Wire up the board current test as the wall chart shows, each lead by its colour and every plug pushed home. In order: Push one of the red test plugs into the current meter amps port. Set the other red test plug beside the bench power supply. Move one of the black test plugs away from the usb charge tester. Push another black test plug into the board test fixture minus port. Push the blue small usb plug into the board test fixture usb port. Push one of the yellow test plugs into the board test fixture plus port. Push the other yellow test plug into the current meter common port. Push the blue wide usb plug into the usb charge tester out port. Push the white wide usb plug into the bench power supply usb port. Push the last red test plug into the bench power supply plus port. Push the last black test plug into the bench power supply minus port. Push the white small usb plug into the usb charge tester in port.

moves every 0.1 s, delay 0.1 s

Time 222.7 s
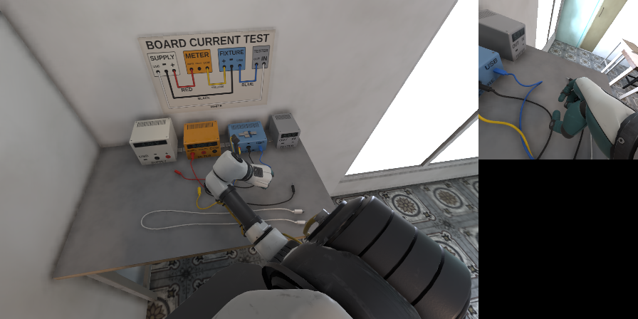C549 R516660364498595532600500504011t518529606i518565608m506543574r490540566l479539560e527633279 E460549

B511552518
B512558520
B512560521
B511555519
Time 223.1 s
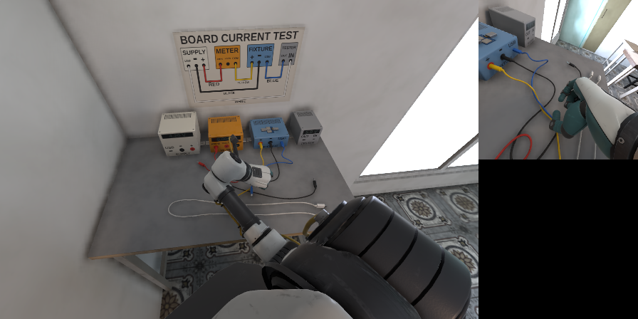C549 R516660364499595533600500504011t518529606i518565608m506543574r490540566l479539560e528633279 E460549

B509547517
B507536513
B505522508
hold
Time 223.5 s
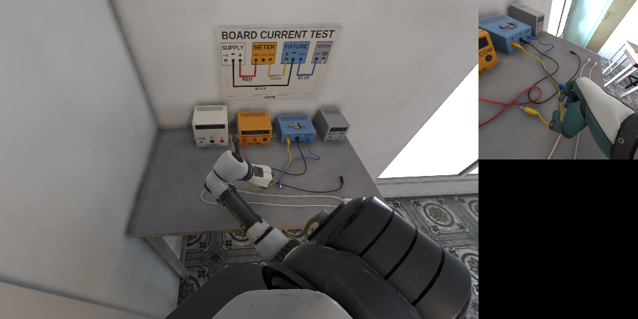C549 R518660365499595533600499504011t518529606i518565608m506543574r490540566l479539560e532633281 E460549

hold
hold
hold
hold
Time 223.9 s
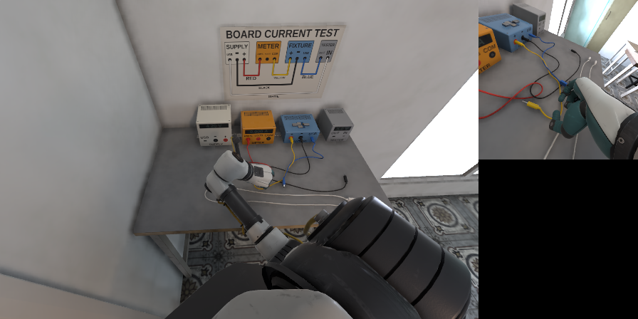C549 R517660365499595532600500504011t518529606i518565608m506543574r490540566l479539560e530633280 E460549

hold
hold
hold
hold
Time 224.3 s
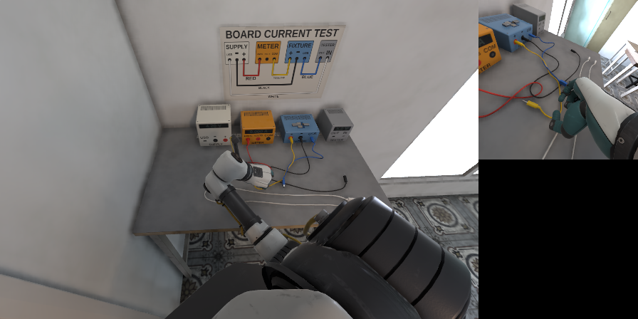C549 R517660365499595533600500504011t518529606i518565608m506543574r490540566l479539560e530633280 E460549

R500504500t500499500i500501500
R500508500
R499506499
hold
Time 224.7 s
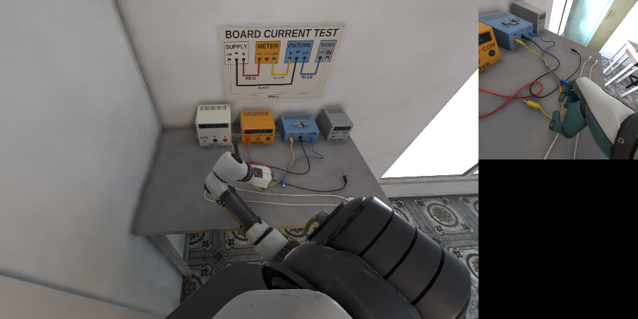C549 R517662365499595533600500504012t518528606i518566608m506543575r490540566l479539560e529633279 E460549

hold
R500499499
hold
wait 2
R498504513500499500500
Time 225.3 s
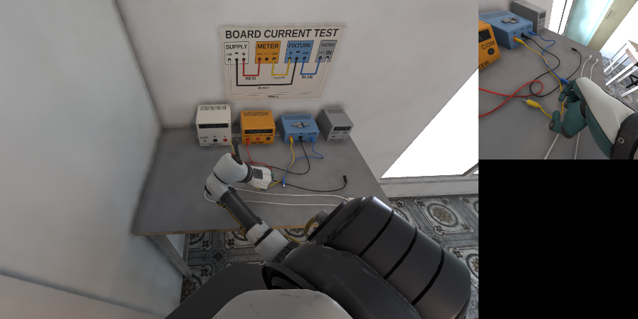C549 R517663365499595533600500504012t518528606i518566608m506543575r490540566l479539560e530633279 E460549

R497511526500498500500
R497513530500498500500
R497512524
R498510515500499500500
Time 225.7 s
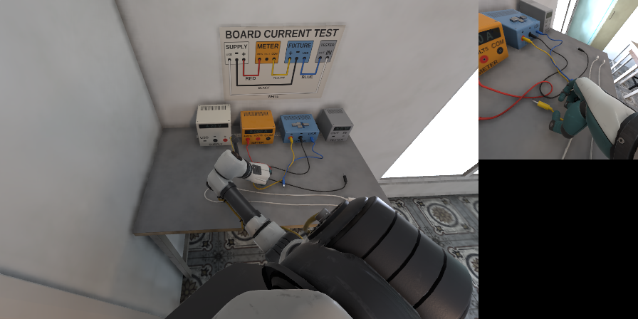C549 R517667373498595532600500506012t518528606i518566608m506543575r490540566l479539560e528632285 E460549

R499509507
R499509502
R499508500
R499506499
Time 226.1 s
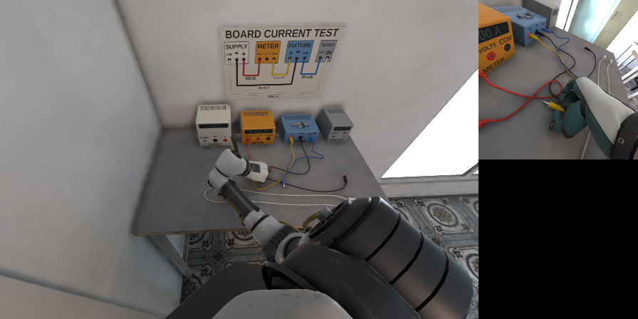C549 R516671377498595532600500507012t518528606i518566608m506543575r490540566l479539560e527631288 E460549

hold
Ri499500501
hold
Ri499500502
Rt500505500i500496501
hold
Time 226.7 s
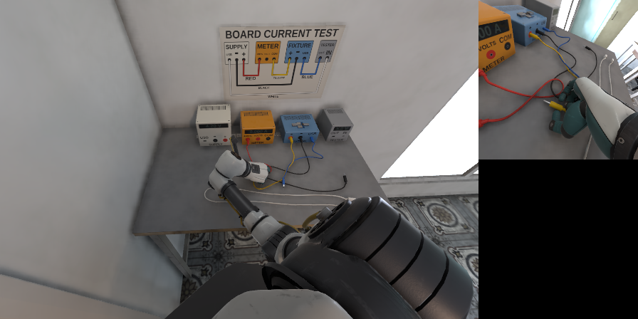C549 R516672378498595533600499507012t518528606i518566607m507543575r490540566l479539560e527631289 E460549

Ri500498501
Rt500502500i500501501
hold
Rt500498500i500500501
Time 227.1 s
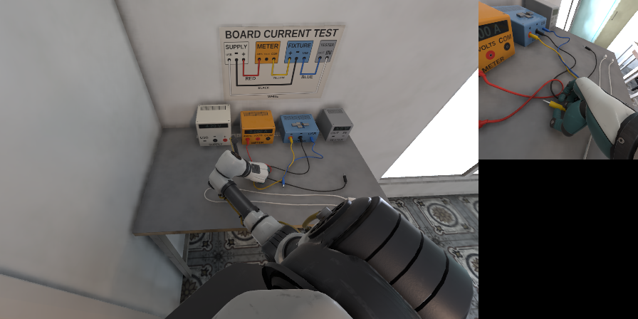C549 R516672378499595533600499507006t518533606i518564607m507543575r490540566l479539560e527631289 E460549

Rt500499499i500497500m500500499l500500499
Rt500501500i500496501m499500500
Rt500504500i500500501
hold
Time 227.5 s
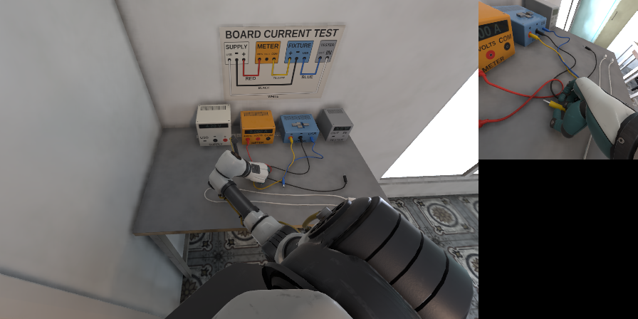C549 R516672378499595533600499507007t518532606i518564607m506543574r490540566l479539559e527631289 E460549

hold
Rm501500500
Rt500501500
Rt500498500i500499500
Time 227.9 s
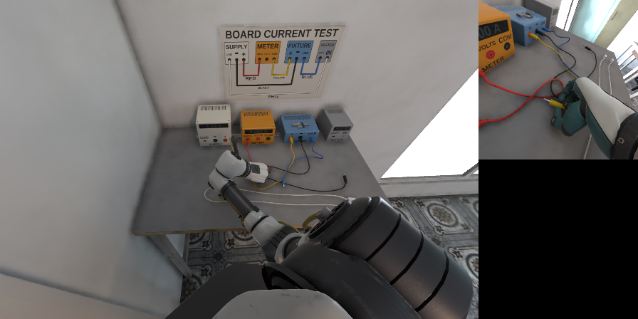C549 R516672378499595533600499507003t518536606i518565607m506543574r490540566l479539559e527631289 E460549

Rt500502498i500495498m500500498r500500498l500501499
Rt500501500i500496501m499500500r500500501l500500501
Ri499501501r500500501l500500501
Rt500501501m500500501
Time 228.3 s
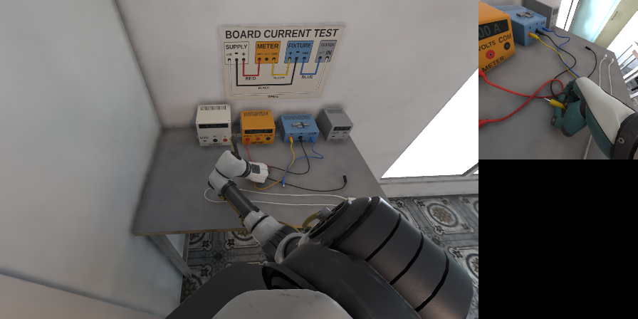C549 R516673378499595532600499507002t518537605i518563606m506543573r490540565l479539559e527631289 E460549

R498502499
hold
Rt500501500
Rt500501500
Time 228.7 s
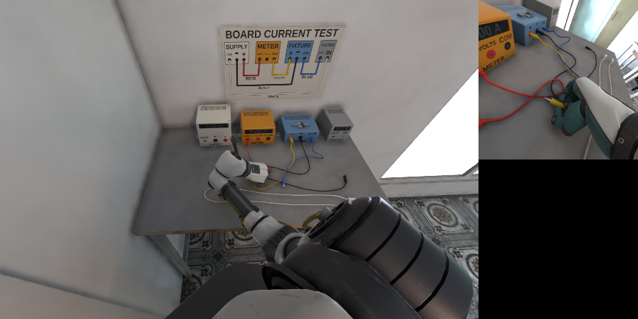C549 R516673378498595532600499507002t518537606i518564606m506543574r490540566l478539560e527631289 E460549

hold
hold
hold
hold
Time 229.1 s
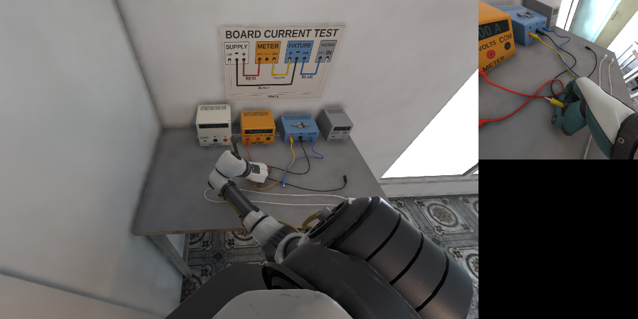C549 R516673378498595532600499507001t518538606i518564606m506543574r490540566l478539560e527631289 E460549

Rt500498499i500499501
Rt500502497i500496499m500500498r500500497l501501498
Rt501506495i501492497m500500497
Rt501507496m500500497r500500497l501500497
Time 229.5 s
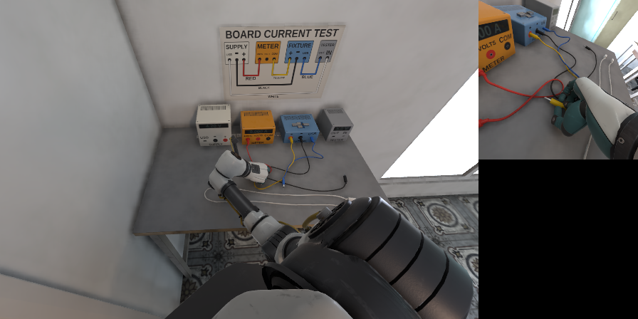C549 R516673378498595532600499507001t518538605i518563606m506543574r490540566l479539559e527631289 E460549

Rm500500497r500500497l501500497
Rm500500497r500500497
R498499499m500500497r500500497l500500498
R498496499i501493498m500500497r500500497l500500498
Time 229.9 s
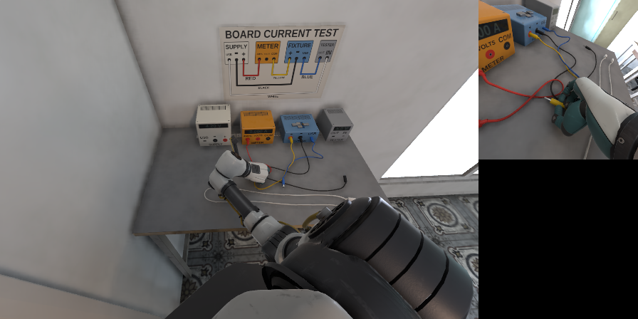C549 R516673378498595532600499507000t518540604i518562605m506543570r490540562l479540556e527631289 E460549

R499488500500500501500m500500497l500500498
R502477502500500502500t500506497m500500497r500501497l500501498
R508474508500501506500i501493498m500500497l500501498
R516481517499502511500
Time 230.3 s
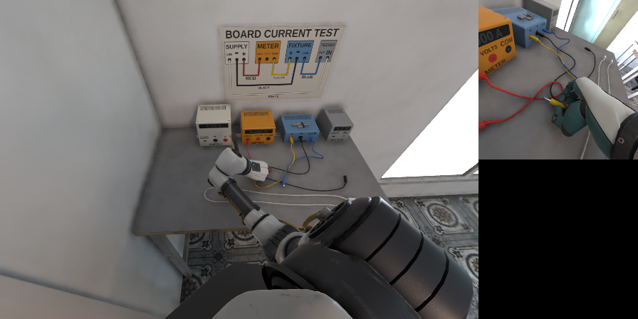C549 R517669378497595532600501507000t518539604i518561606m506544566r490540559l479540553e528631289 E460549

R521488524498502515500t501508496m500501498r499501499l500501498
R524490527497502516500i501492496
R523490527497503517500
R522490526498503517500r500502499
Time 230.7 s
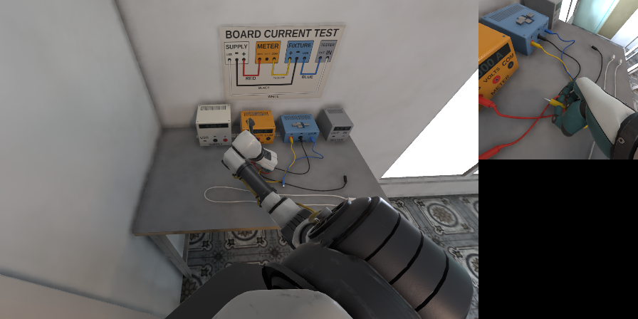C549 R524663387480593530598520504000t518539605i518561607m506544563r490541557l478541551e541626299 E460549

R521492525499502516500
R518498525499502514500
R513504522499502510500
R506508517
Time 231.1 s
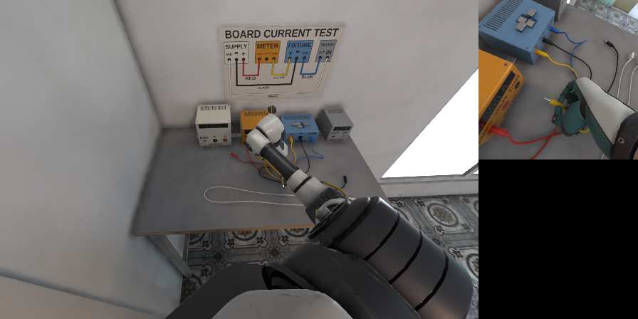C549 R531661398461587529591541500000t518539605i518561607m506545563r490543556l478541551e555616308 E460549

R501508509500500501500
R499504503
hold
hold
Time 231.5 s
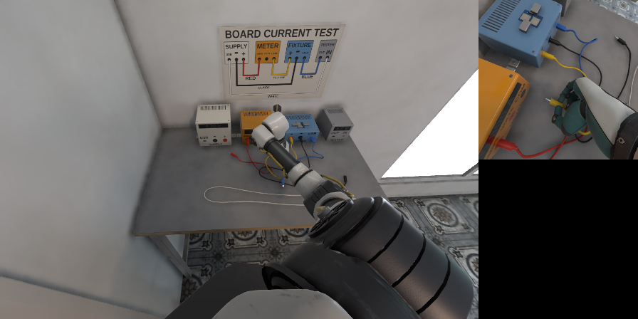C549 R533664403457586529589545498000t518539605i518561607m506545563r490543556l478541551e554614310 E460549

hold
hold
R499499500t502513493i503488494
R499499502t502515491i503486492
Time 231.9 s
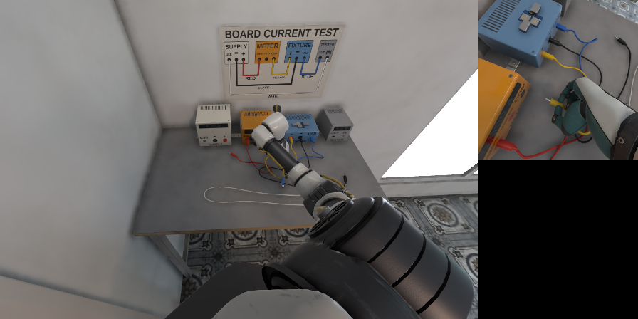C549 R533664403458586529589545498000t518539605i518561607m506545563r490543556l478541551e554614310 E460549

R499499503
R499498503i501485491
R499498503
R500499503
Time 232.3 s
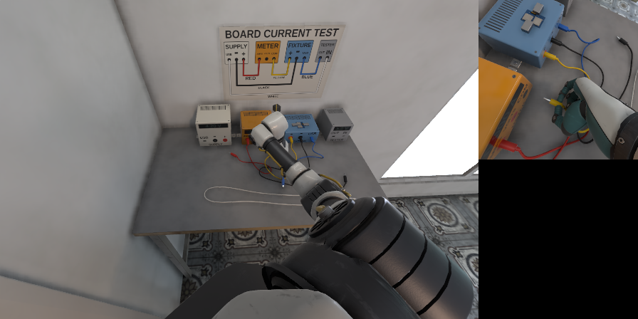C549 R533664404457586529589545498000t518540605i518561607m506545563r490543556l478541551e552614311 E460549

R500499501
hold
hold
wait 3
R497497507503497500500
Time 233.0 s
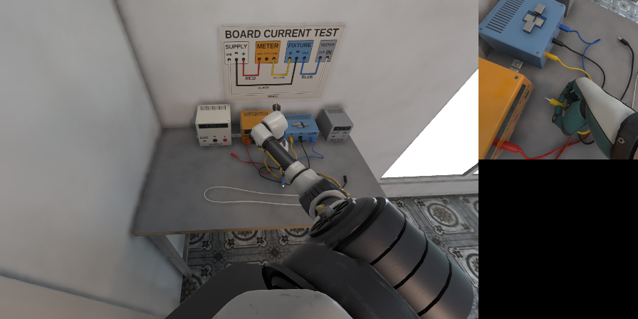C549 R533665405458586529589545498000t518540605i518561607m506545563r490543556l478541551e551614312 E460549

R495497514506494501500
R495497516505495501500
R497498513
R498498509
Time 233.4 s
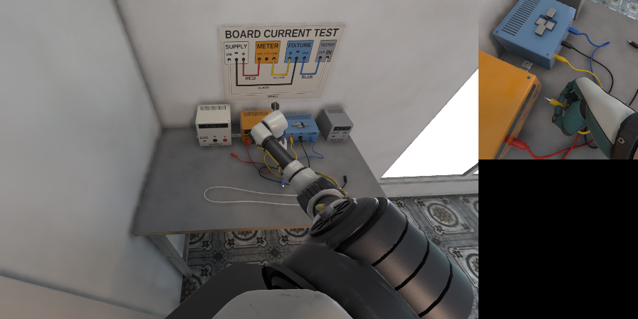C549 R532664410455584531589545506000t518540605i518561607m506545563r490543556l478541551e549614313 E460549

R499498506
R499498505
R499498505
R499497504
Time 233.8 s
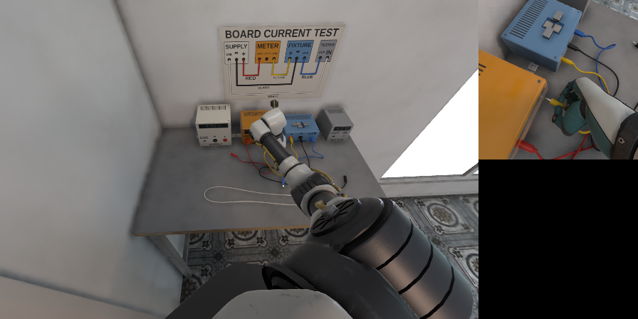C549 R531664413455584531589545506000t518540605i518561607m506545563r490543556l478541551e546612316 E460549

R500497503
R500497502
hold
hold
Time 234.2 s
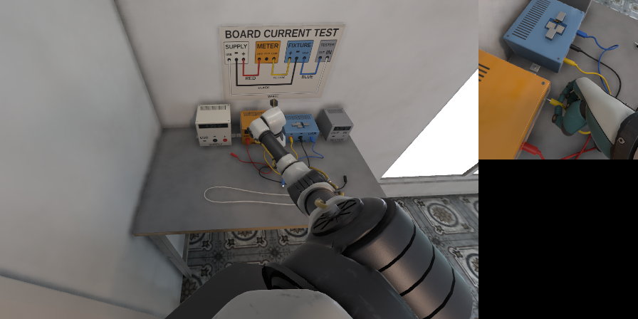C549 R531665415455584531589546506000t518540605i518561607m506545563r490543556l478541551e544612317 E460549

R499497504
R498496508
R498495509
R497496508501500500500
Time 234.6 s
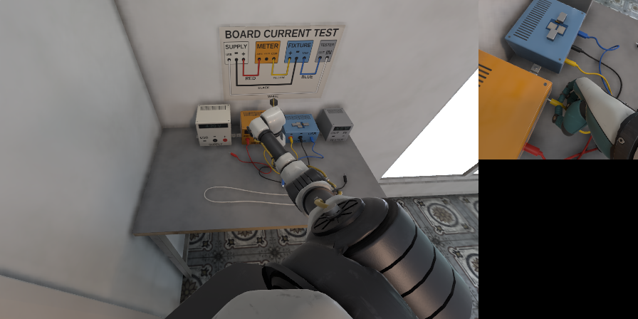C549 R531664417455584531589545506000t517540605i518561607m506545563r490543556l478541551e542611319 E460549

R497495509
R496495510
R496495510
R496496509
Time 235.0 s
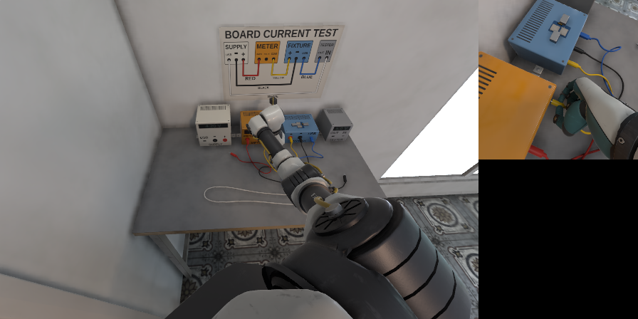C549 R531664419455584532589545505000t515540605i518561607m506545563r490543556l478541551e539610321 E460549

hold
hold
R497495503t503511494i502488494
R497495501t501504498i501496498
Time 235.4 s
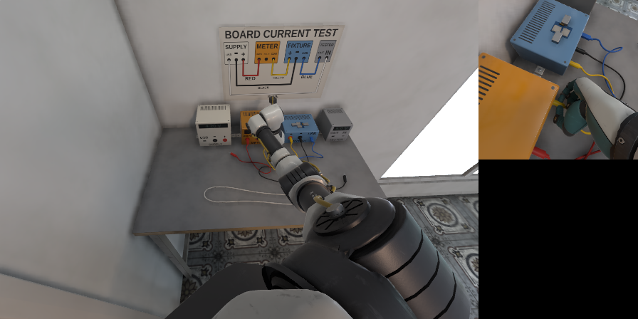C549 R531664420456584532589545505000t515541604i518561607m506545563r490543556l478541551e538609322 E460549

R496495500t500499500i500501500
Rt500496500i500503500
R497497500t500494501i500504500
R497496499t501490501i500504499m500499505r500498503l500499504
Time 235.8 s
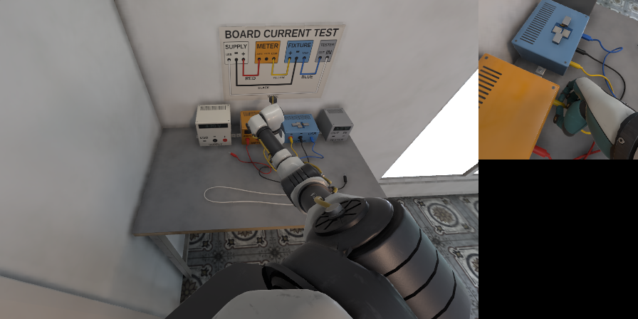C549 R531664419455583532589545506000t515540604i518564608m506545563r490543556l478541551e539609321 E460549

R498488497t501491502i499504500m500500506r500497504l500499503
R499478495t502494501m500501507r500499505l501498506
R501470494t501497501m500500506r500499503l500500503
R501468493i500497500m500499505l500500503
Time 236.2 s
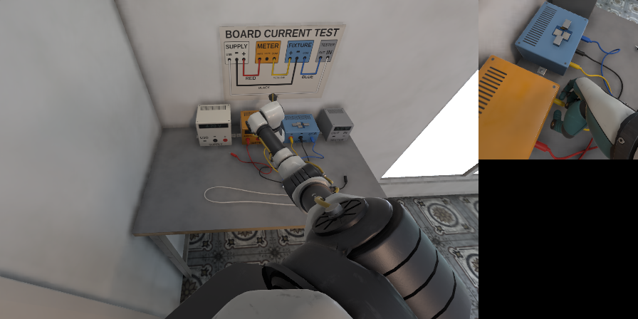C549 R530659419455583532589545506013t516530606i517570608m506544569r490541560l478540554e541609320 E460549

R501473495t501499500i501496500r500500502l500500502
R500480497r500500502
R500490498m500500501r500500502
Rr500500502l501500501
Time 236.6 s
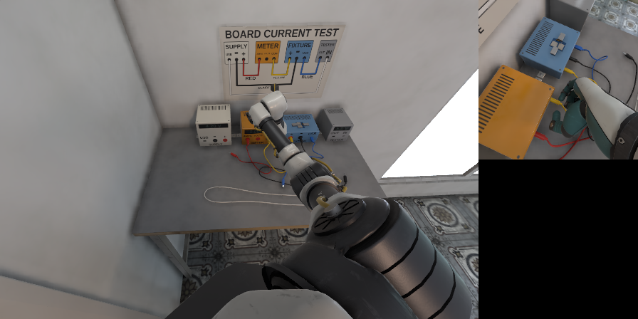C549 R530649417455583532589545506012t517528606i518566608m506543574r490541563l478540558e546608320 E460549

Rr500500502
Rr500500502
Rl500499501
hold
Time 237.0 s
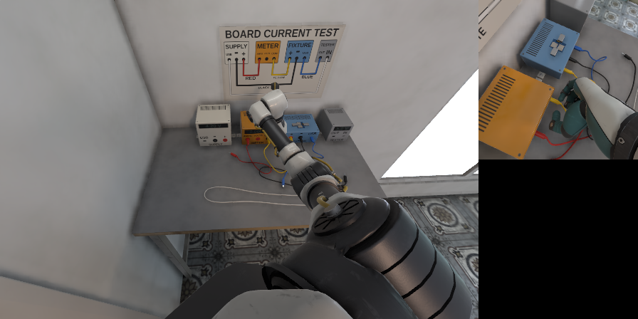C549 R530649417455583532589545506012t518528606i518566608m506543574r490540566l479539559e546608320 E460549

hold
R500497499
hold
hold
R500498498
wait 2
Rt500499501i499501502
Rt501493509i498509511
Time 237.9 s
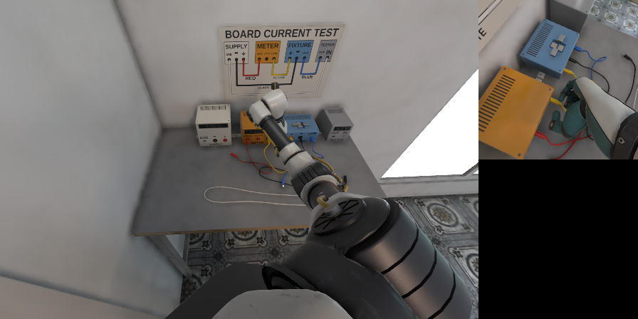C549 R530648417455583532589545506012t518528606i518566608m506543574r490540566l478539560e546608320 E460549

Rt500480517i497524517
Rt499468516i498532513
Rt499471509i500525505
Rt498479500
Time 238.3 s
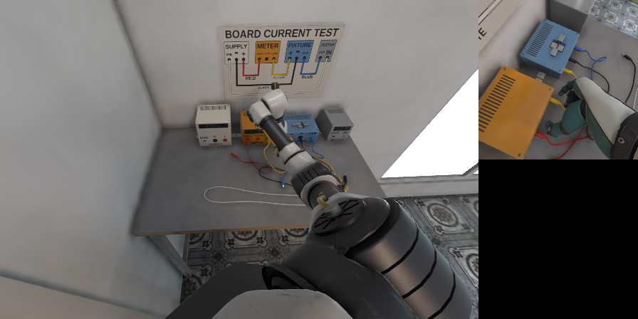C549 R531648417455583532589545506052t517503625i514595625m506543574r490540566l478539560e546608320 E460549

Rt498490498i501507499
Ri500504499
hold
R499498498t500506501i500494501
R493499494501493499500t500511502i500489502
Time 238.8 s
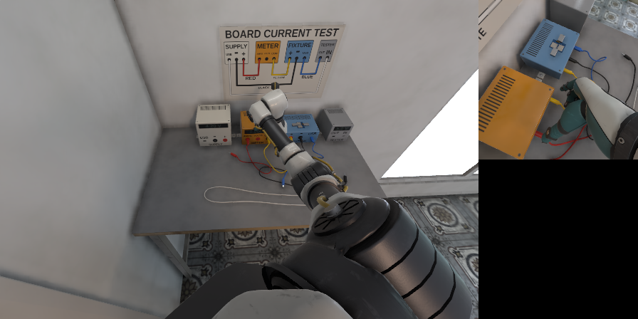C549 R531648417455583532589545506072t515488623i515606624m506543574r490540566l478539560e546608320 E460549

R484499488501485498500t500515501i500487501
R476500482502477497500t500512500i500487500
R471500479503472496500t500510500i500489500
R468500477503470496500t500511500i500488500
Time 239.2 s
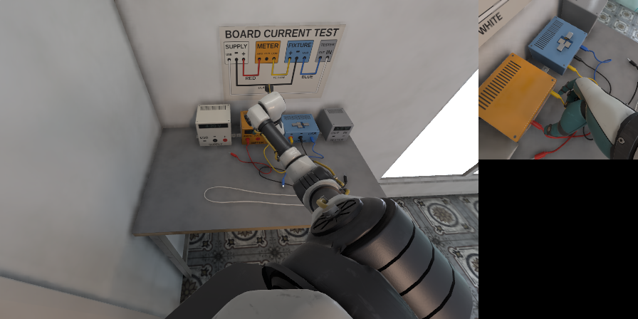C549 R525649413452584525587543523049t515503625i515591625m506543574r490540566l478539560e548610317 E460549

R467500477503470497500t500513500i500488500
R468500477504470497500i500488500
R467501477504469498500t500509500i500488500
R467500477504469498500t500508500i500493500
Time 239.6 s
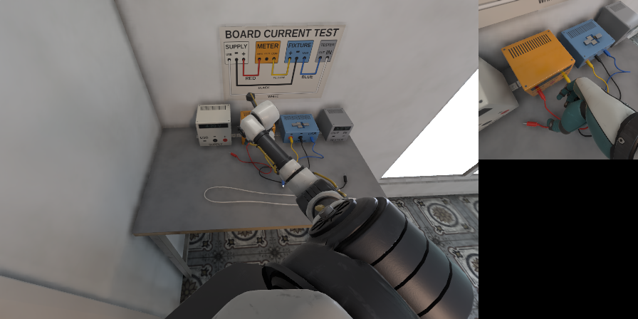C549 R512650404450586508572536560028t515516625i515576625m506543574r490540566l478539560e550615311 E460549

R467500477505470499500t500509500i500495500
R467500477505470500500t500501499i500496499
R468501477505470500500t500510498i501486497m500500498r500500498l500501498
R467500477505469500500t500502500i500498500m499500500r500500501l501500500
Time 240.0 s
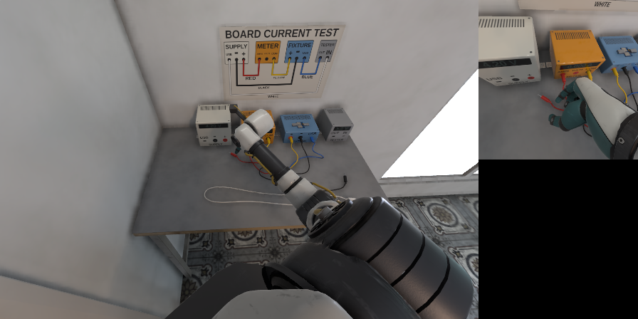C549 R498651394452587492540530587016t515525625i516567625m506543574r490540566l478539560e549619306 E460549

R466501477505469500500t501512498i501491498m500500499r500500499l501500499
R466501477505469501500t500498500i499504501m500500501r500500501l500500501
R466501477505469502500t500498501i499505501
R467500477504470503500l500500501
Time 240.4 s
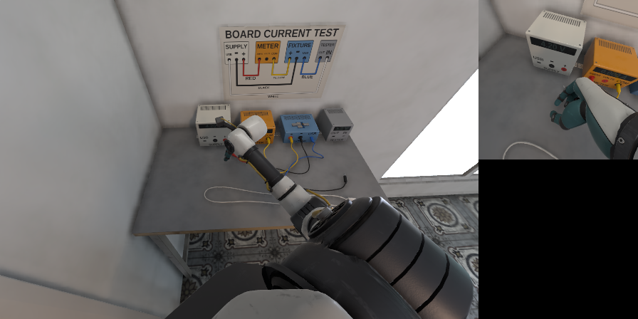C549 R485652385459589478499523597004t516532623i516559624m506543573r490540565l479539559e545622303 E460549

R467500477504470503500
R467500477504470503500i500501500
R466501476504469503500
R466501476503469504500
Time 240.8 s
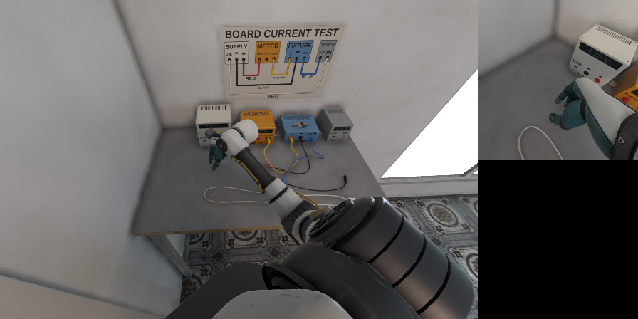C549 R471652375468589467457517589012t515528625i515566625m506543574r490540566l479539560e538624302 E460549

R466501476502470504500
R466500476502470505500
R467500476502470505500
R467500477502469505500
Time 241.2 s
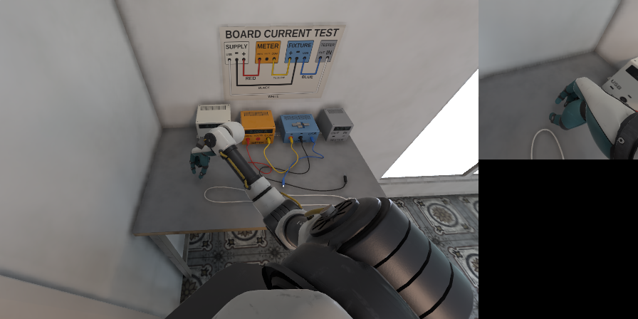C549 R458653365479589459423511563012t515528625i515565625m506543574r490540566l479539560e527624303 E460549

R466500476501469505500
R467500477500471505500
R469501478500473504500
R475500481500477503500
